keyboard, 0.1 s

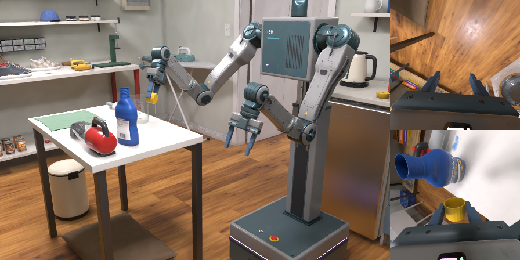R -204 376 1654, -21 89 -42, 28 46 84, 48. L 147 475 1239, -32 93 -17, 86 21 -47, 70. Camera 1389, 0 31 95, 100 1 0

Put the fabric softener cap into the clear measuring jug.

R> a9 r2 w21 i1 x10
